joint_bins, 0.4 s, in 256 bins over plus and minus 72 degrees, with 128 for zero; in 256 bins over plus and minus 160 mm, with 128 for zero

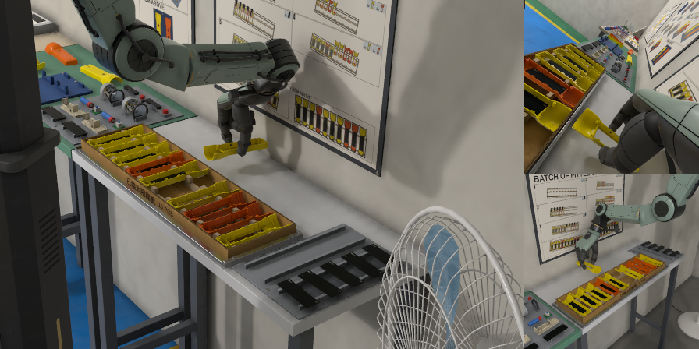R joints 32 18 64 38 -81 -93, 553 -151 46, 1 0 -100, 57 82 0, 15, tips 20 33 148, 21 81 150, 8 52 82, -13 49 73. Torso joints 829. Base. Camera -1048 -806 870, 83 31 -46, 36 -93 2

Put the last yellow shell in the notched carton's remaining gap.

128 106 165 121 141 172 0 128 128 128 128 128 128 128 129 124 128 129 124 128 128 128 128
